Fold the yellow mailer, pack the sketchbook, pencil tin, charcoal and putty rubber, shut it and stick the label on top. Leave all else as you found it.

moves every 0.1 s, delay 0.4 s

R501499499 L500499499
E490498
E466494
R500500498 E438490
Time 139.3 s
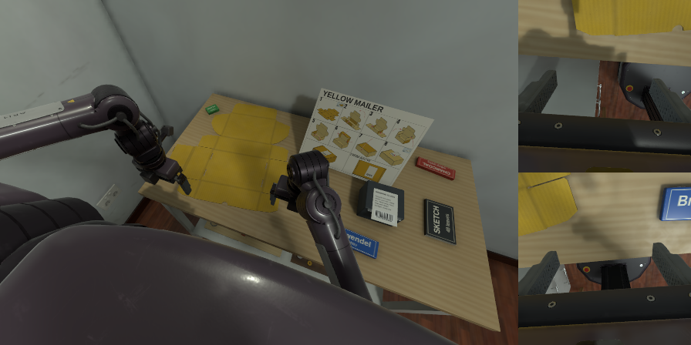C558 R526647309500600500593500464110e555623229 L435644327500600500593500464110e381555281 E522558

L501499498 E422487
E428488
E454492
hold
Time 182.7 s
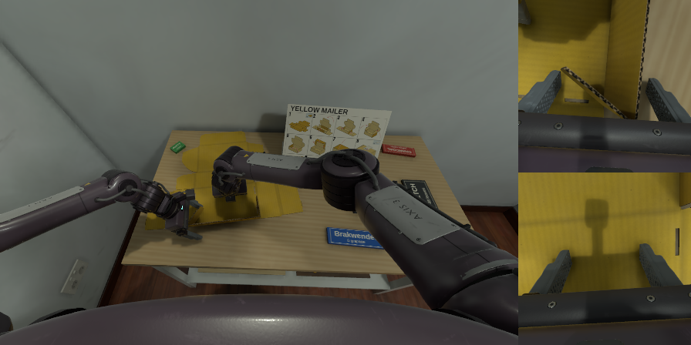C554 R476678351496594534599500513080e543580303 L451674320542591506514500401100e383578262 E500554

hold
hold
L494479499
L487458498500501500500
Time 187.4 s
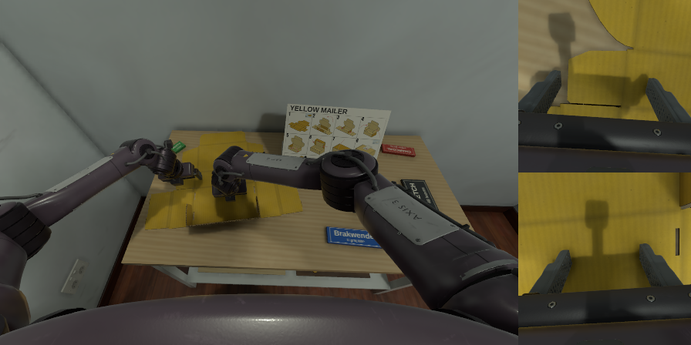C554 R476678352496594535599500513080e542580303 L430675366499594535599496513100e396587278 E500554

L502506501
L505503501
L507503501
L509502501
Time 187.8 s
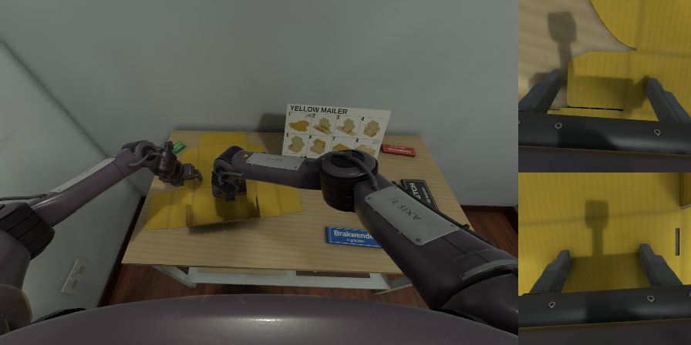C554 R476678352496594535599500513080e542580303 L429678366499594534599496513100e397588278 E500554

L511501501
L508499501
L506496501
L506491501
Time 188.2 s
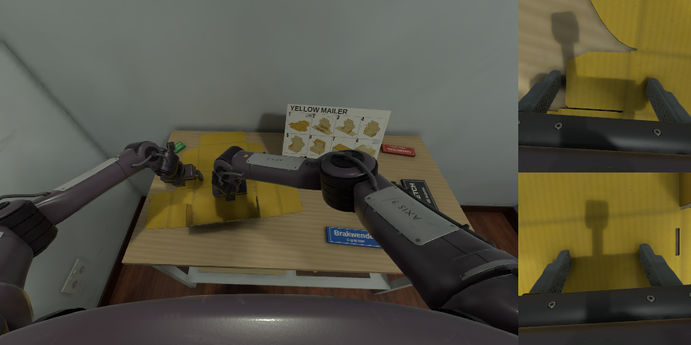C554 R476678352496594535599500513080e542580304 L430678367497594535599497514101e398587280 E500554

L507487501
L509484501
L512481501501501497500
L516478501501501492500
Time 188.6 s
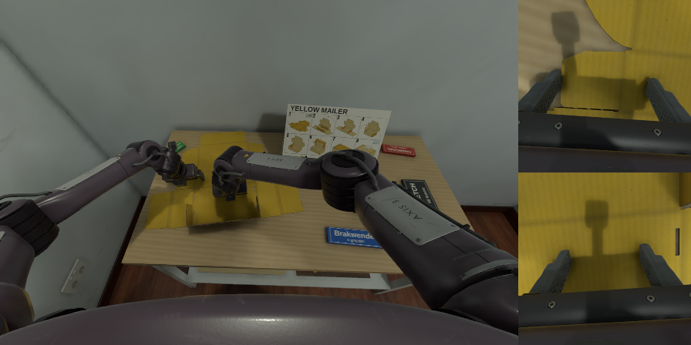C554 R476678352496594535599500513080e543580303 L431678366498594534599497514101e399588280 E500554

L519476502501501488500
L523477502502501485500
L525481502502501483469
L523488502502501482500
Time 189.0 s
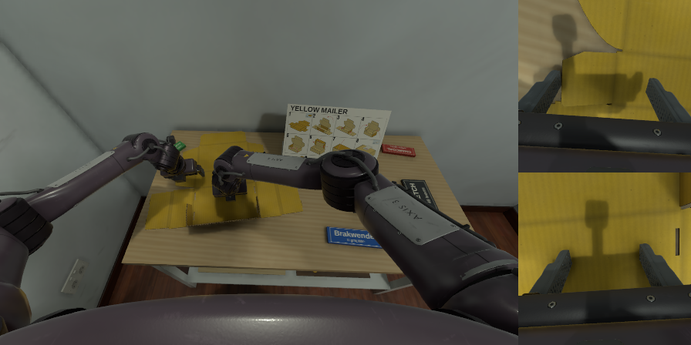C554 R476678352496594535599500513080e543580303 L433670367500594535599495514101e397586280 E500554

L519496502502501483460
L513501503502500487460
R502511499 L513509502501500491460
L516517502501500495465e508507503
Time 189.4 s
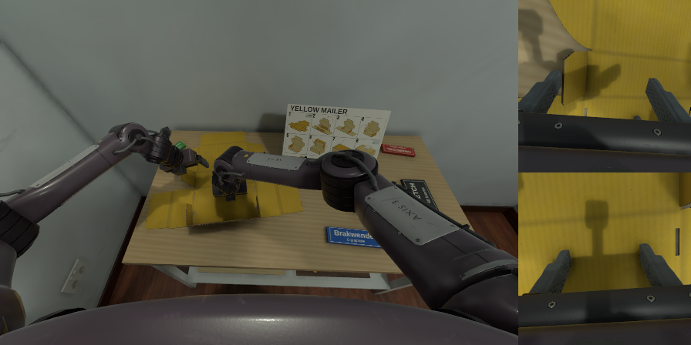C554 R476678353495594535599500513080e542580304 L441660368519591537596474513100e394584278 E500554

L516522502
L511523501
L506523500
L502518500
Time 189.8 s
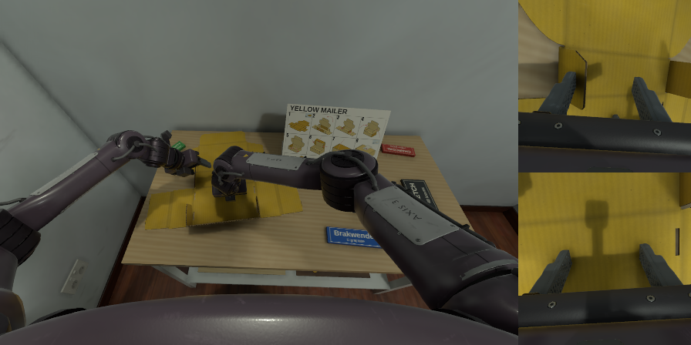C554 R476678352496594535599500513080e542580303 L447662369534585539590458512059e394587275 E500554

L501511500
L499505500
hold
hold
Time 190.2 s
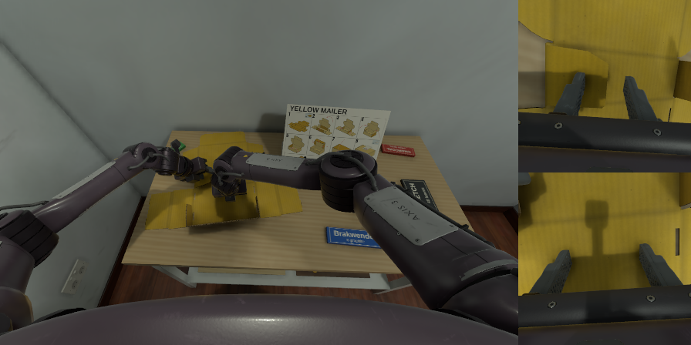C554 R476678352496594535599500513080e542580303 L451671369535585539590458512045e398591276 E500554

L494491499
L488481498
L484479498499500503500
L481484498499500506505
L476490498499500511500
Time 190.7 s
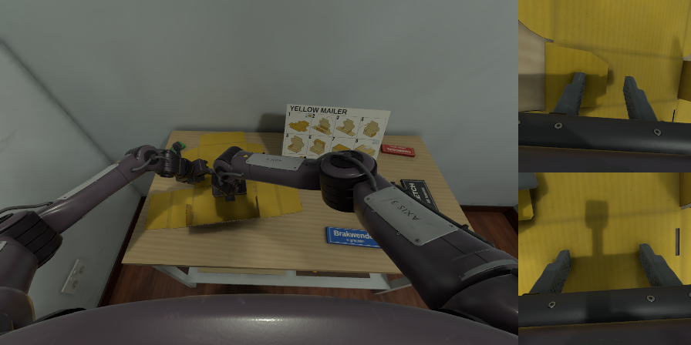C554 R475678352496594535599500513080e542581303 L452674369535585540590457512045e399592277 E500554

L474496498497500514495
L484500501493501512500
L494503504489501509500
L499504505487502508500
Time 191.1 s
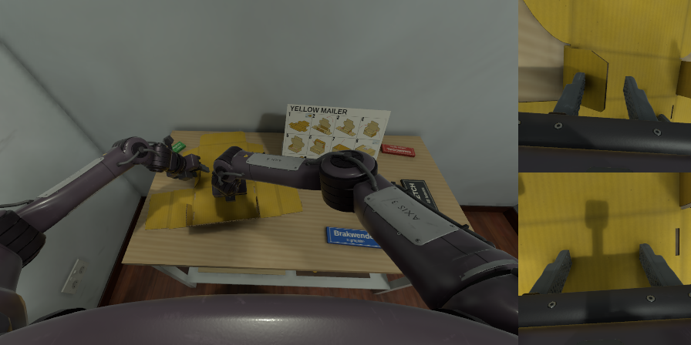C554 R476678352496594535599500513080e542581303 L445666368531587539592462512045e394588275 E500554

L499503504486502508500
L499503504486501508500
L498504504487501507490
L498508503489501507500
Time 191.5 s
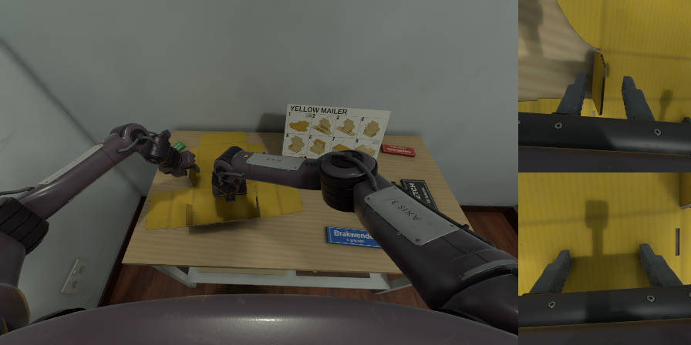C554 R476678352496594535599500513080e542581303 L437665368517593532597478513041e398585281 E500554

L499510503491501506500
L500506502495501503500
hold
hold
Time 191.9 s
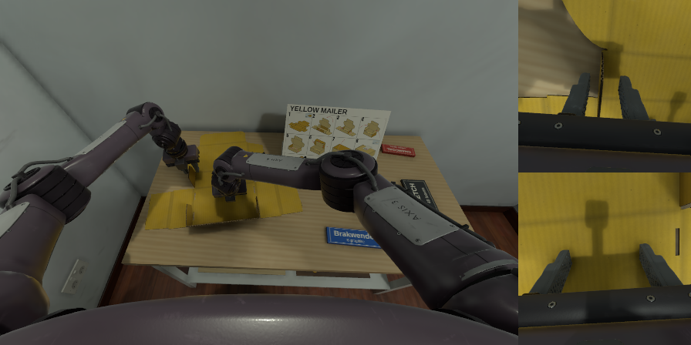C554 R476678352496594535599500513080e542580303 L436667370506599511599492514033e413581295 E500554

L499501498500500501470
L500501499
L501500500500500500500
hold
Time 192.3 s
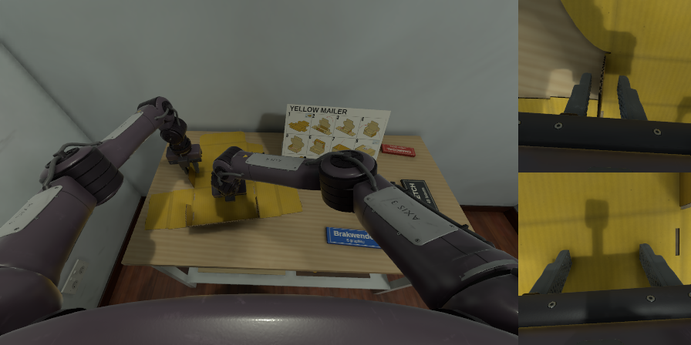C554 R475678352496594534599500513080e541580303 L435670371500600500599500513030e424578301 E500554

hold
L500500499
hold
hold
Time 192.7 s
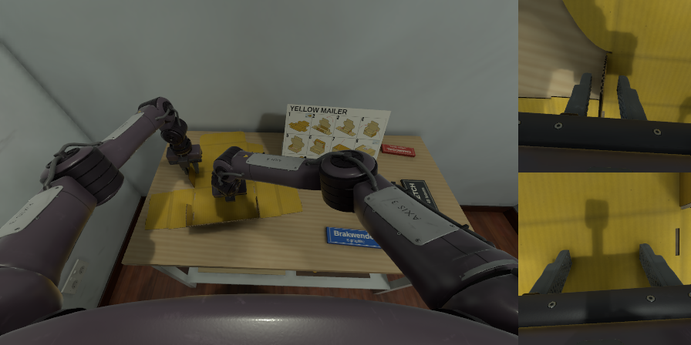C554 R476678352496594535599500513080e542580303 L435670371499600500599501513030e425578302 E500554

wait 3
L500498496501500500500
L501495493502500501500
L501492487502500500500
L502490482501500500500
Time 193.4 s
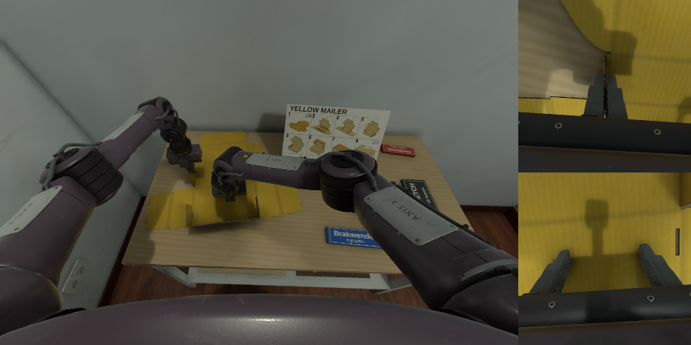C554 R475678352496594535599500513080e542580303 L435670371500600500599500513002e424578302 E500554

L504490478501501500500
L506490477501502500500e479500487
L506493474501502499500
L507497473501503500500
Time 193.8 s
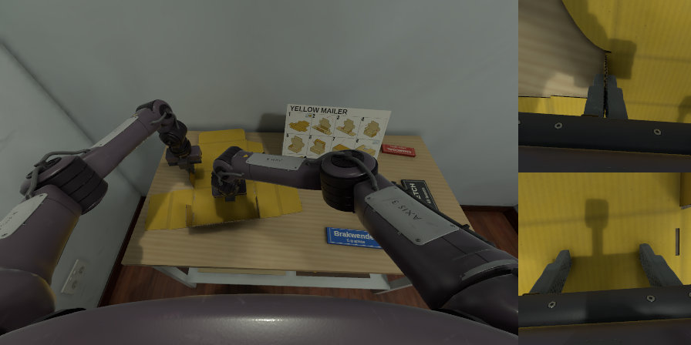C554 R475678351495594534599500514080e542580302 L436669368499600506599500514002e415581296 E500554

L507501473501503500500
L507506473501503500500
L507510473500503500500
L507514473500503500500
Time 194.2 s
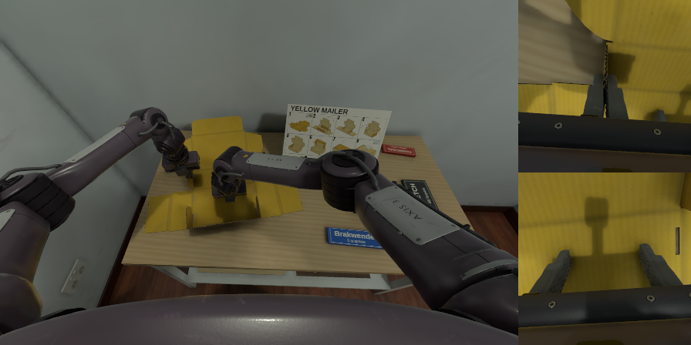C554 R475678351495594534599500515080e543580303 L436665361498599514599500516003e404582288 E500554

L506518476500503500500
L506521478499503500500
L505523480
L505523482496502500500
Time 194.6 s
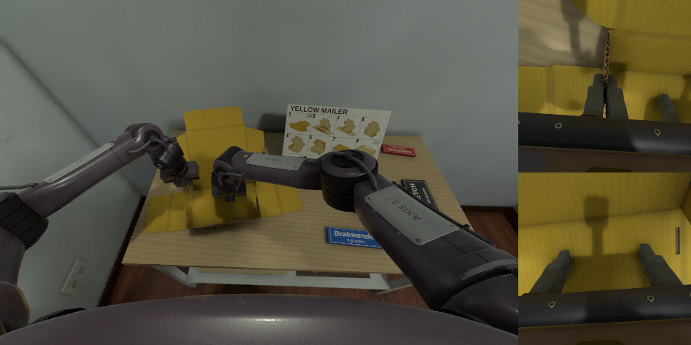C554 R475678351495594534599500515080e542580303 L437665353497597522599500516003e396583280 E500554

L504523485
L504522489
L503518493
hold
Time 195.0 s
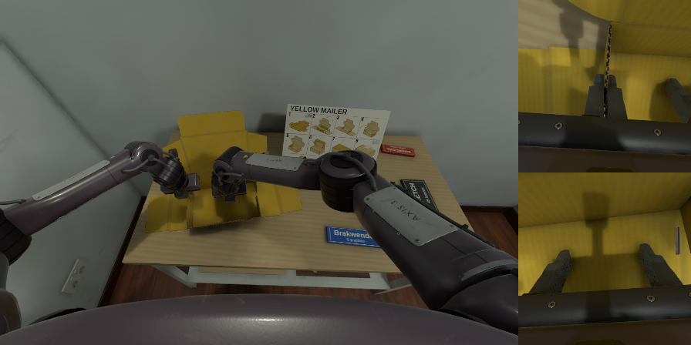C554 R475678353495594535599500515080e542581304 L439669347496596528599500515002e392585275 E500554

L502511499
hold
R504507501500502500470
R504490501 L501509498
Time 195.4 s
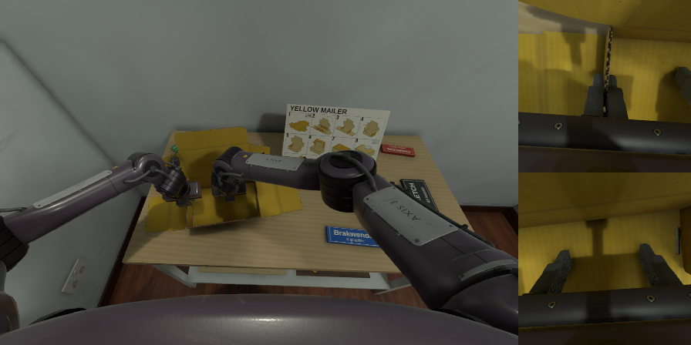C554 R475678353495594535599500515080e542581304 L439673343495596528599500515003e391586273 E500554

R505470500 L501509496
R507456497500500500500e520478512
R514456492501498500500e525477512
R523464489502498500500
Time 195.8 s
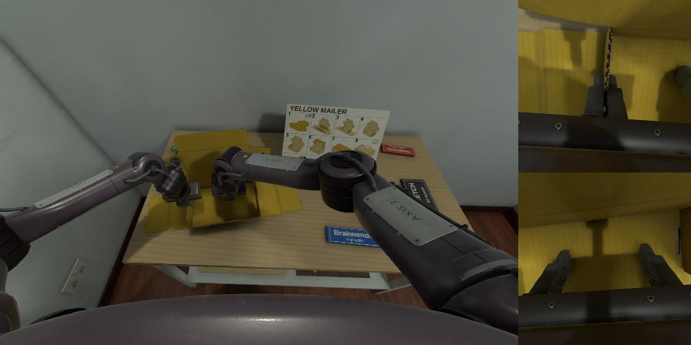C554 R475678353495594535599500514080e542581304 L439673343496596527599500515002e391586273 E500554

R530472486502498500500
R535484484503498501500
R536496485503499501500
R531513487502500500500e529502495
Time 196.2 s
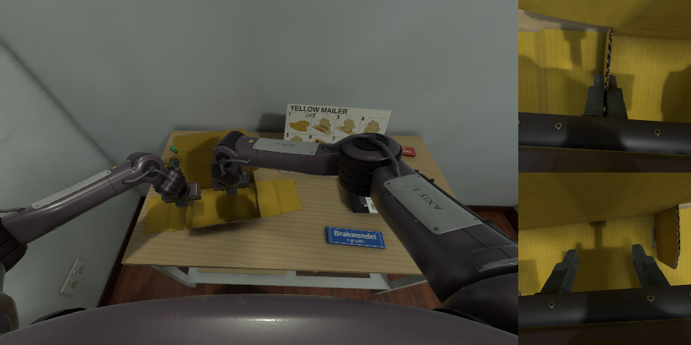C554 R478664351495593535599500514063e551573308 L439673341496596527599500514002e391586271 E500554

R522527490
R511538493
R504543496500500500463
R501535498e494514496
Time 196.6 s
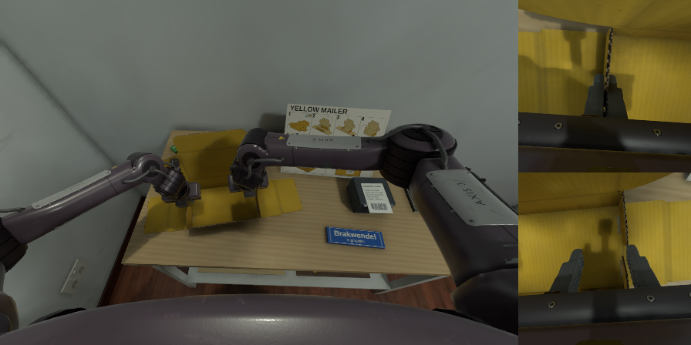C554 R493654344493592540599501517050e570570308 L439673341496596527599500514002e391586271 E500554

R500523500e494507498
R500514502
R500508504
R499504509
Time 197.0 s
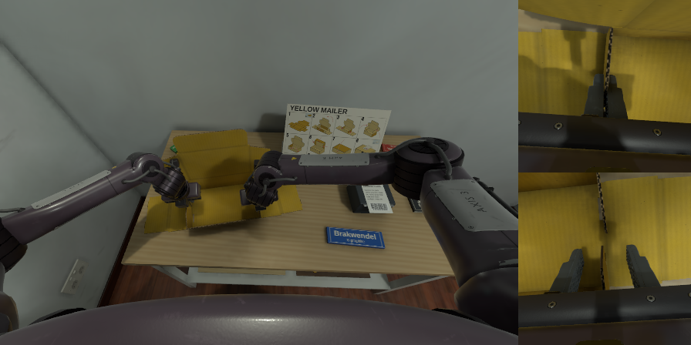C554 R499667341493591540599500517050e573576305 L439673341496596527599500514002e391586271 E500554

R498504515
R498504518
R498504517 L501508497
R498504511 L500503499
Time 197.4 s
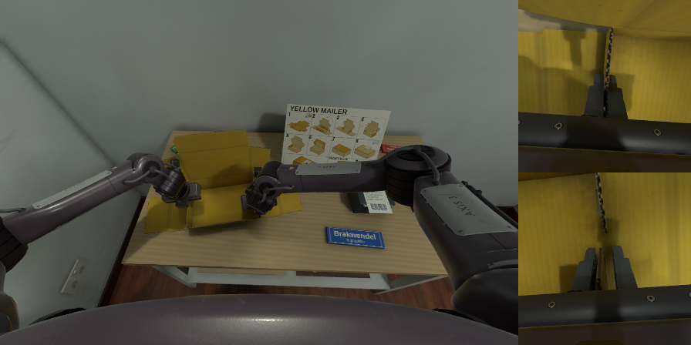C554 R499677342493591540599500517013e572579305 L439673342496596527599500514002e391586271 E500554

R500505507 L500498501
R501505503501500500487 L501498501
hold
L502499501
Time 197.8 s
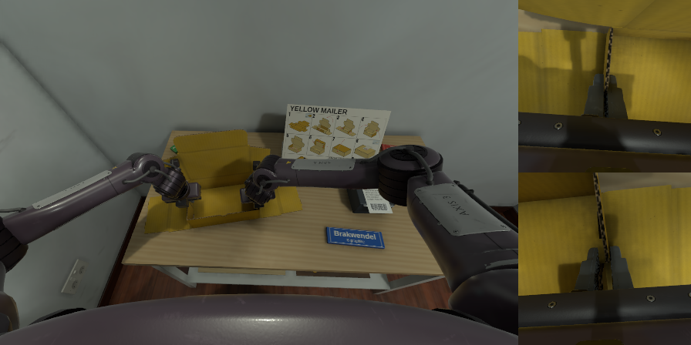C554 R498678349493591540599500517013e568579305 L439673341496596526599500514002e391586271 E500554

hold
hold
hold
R501506499
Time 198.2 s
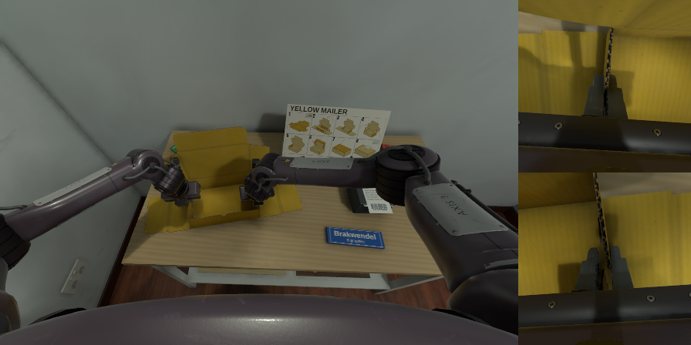C554 R498678350493591540599500517013e568579305 L439673341496597524599500514002e392586272 E500554

R501509499
R501512499
R501513499
hold
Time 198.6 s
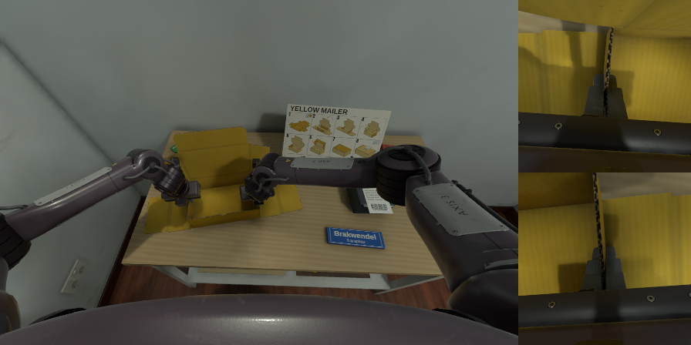C554 R498678350493591540599500517003e568579305 L439673341496597524599500514002e392586272 E500554

hold
R502512498 L501499500501501500518
R503511497 L501496500
L501478499
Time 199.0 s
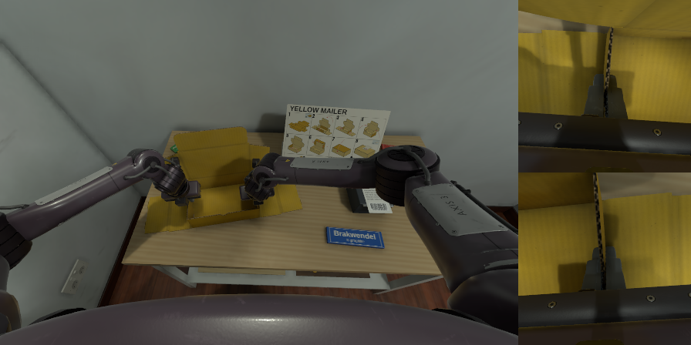C554 R497678351493591540599500517003e568579305 L439673342496597524599501514002e392586273 E500554

L501460497500500499495e492485502
Re490504500 L497455496499500498500
L486467492496500498500
L475482490491501497500e489481497
L466493488485502496500e490477500
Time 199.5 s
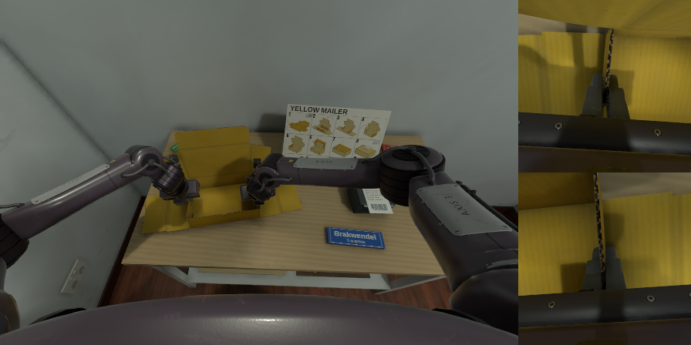C554 R497678350490591540598503518003e570579304 L439667341496597524599501513012e391585272 E500554

L460500486483503496500e493477503
L457505486484502496500e495478504
L456509489490501498500e494484498
L457512491e492492490
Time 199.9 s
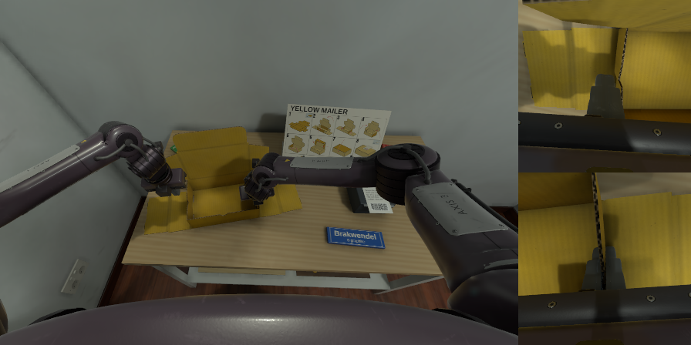C554 R497678351493591540598500517002e568578306 L431655338500599514599499512000e386576272 E500554

L459517492
L463521494
L473529495
L484534497
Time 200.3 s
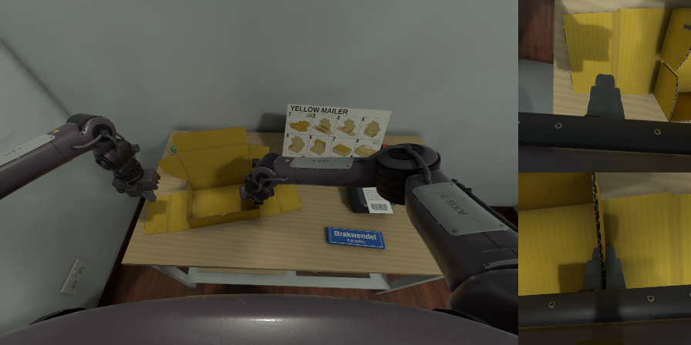C554 R497678351493591540598500517002e568578305 L414657333505600496599496510000e383567271 E500554

L493530499
L499521500
L502510499
hold
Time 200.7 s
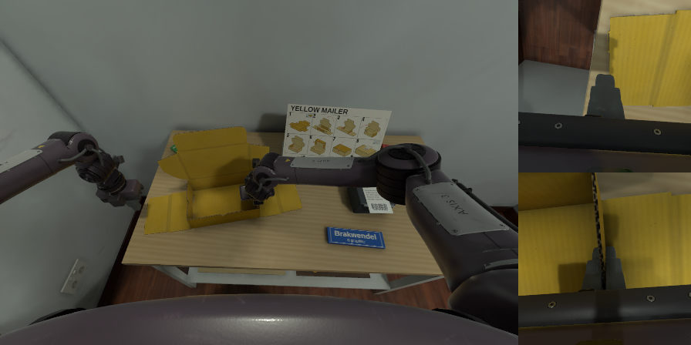C554 R498677351493591540598500517002e569578305 L397669330505600495599496510000e381568267 E500554

L501499500
hold
L501500500
L502504498500499500500
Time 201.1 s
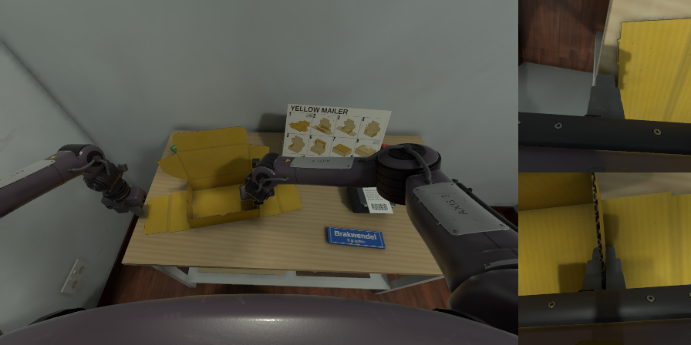C554 R498677351493591540598500517002e568578305 L396677329504600495599496510000e383572269 E500554

L503508497500498500500
L504507497
L504505499
L505503500
L508503500
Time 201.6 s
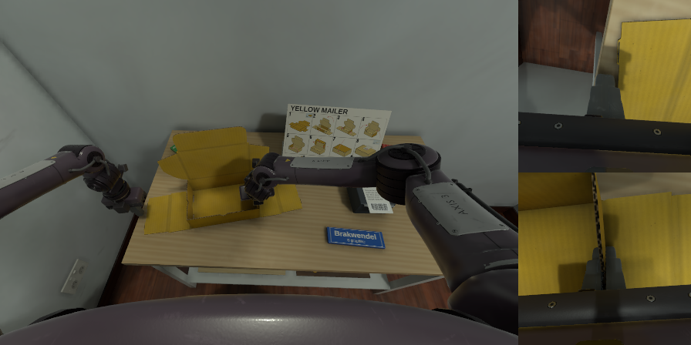C554 R498677351493591540598500517002e568578305 L396677329504600496599496510000e383572269 E500554

L510503501
L512502501
L512501501506500499500
L508499501512498500500
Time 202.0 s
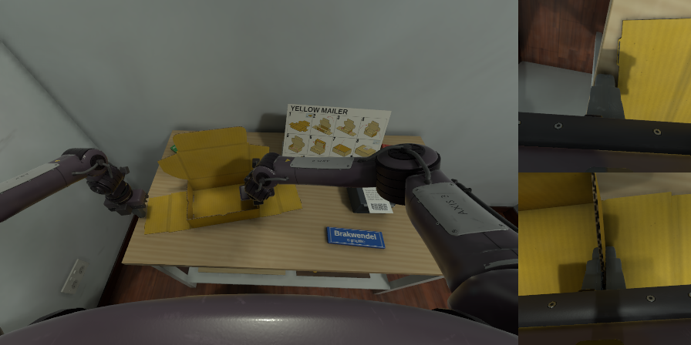C554 R498678351493591540598500517002e568578306 L396679329504600496599497512000e384573269 E500554

L507497500515495499500
L508495500516492498500
L509491500514493494500
L510487501511495489500
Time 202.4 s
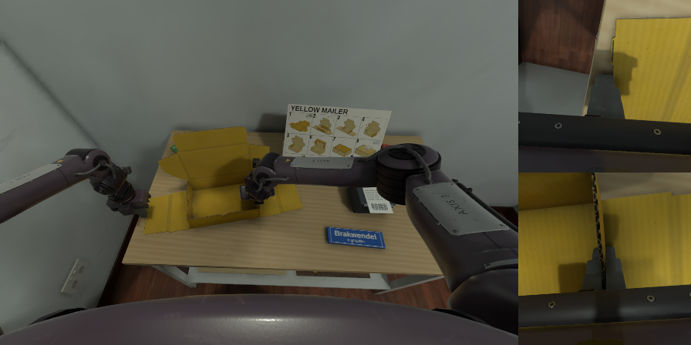C554 R498678351493591540598500517002e568578305 L398679329502600500599498513000e383573267 E500554

L511485502508497485500
L514484502505500484500
L517483503504502483500
L519484504504503483500
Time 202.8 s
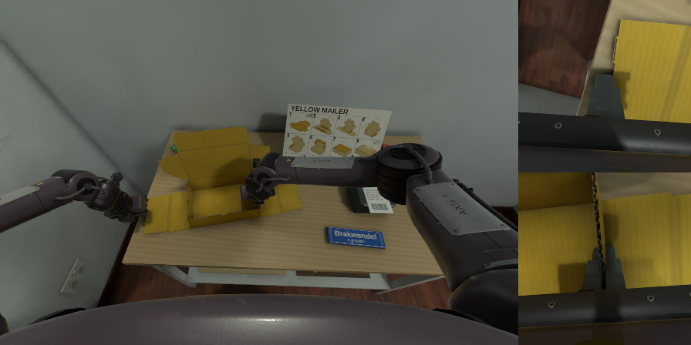C554 R498677351492591540598500518002e569578306 L399678329503598522597493522000e377568255 E500554

L521491505505504483500
L521499505505504483540
L517503504506501485540
L515502502506499487540
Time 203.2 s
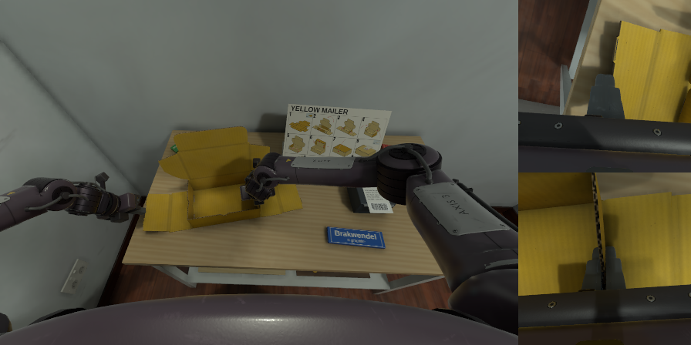C554 R498678351493591540598500517002e569578306 L401672329519593530594473523000e374563248 E500554

L515493501505498490540
L516485501505498494540
L521481502504498497540
L523481502502498500540
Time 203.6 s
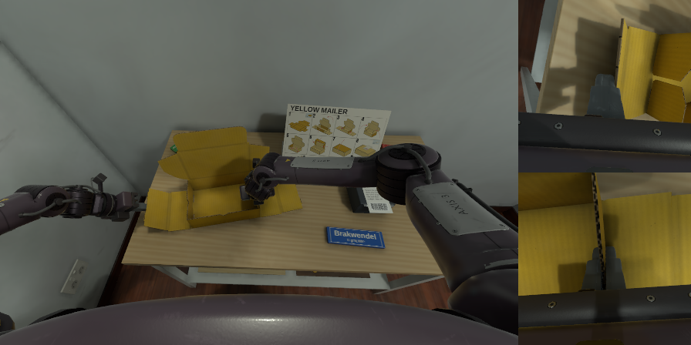C554 R498677351493591540598500517002e568578305 L408669331544582536584448516000e374563247 E500554

L527483504
L532486505
L536491505500501500500
L539496506
